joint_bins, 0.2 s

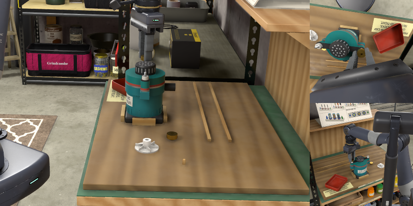R joints -56 25 65 0 91 -1, 317 383 169, -1 -1 -100, -84 54 0, 24. Torso joints 405. Camera 1040 -715 525, -50 79 -35, 84 54 3

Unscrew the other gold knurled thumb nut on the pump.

128 128 128 127 127 44 33 128
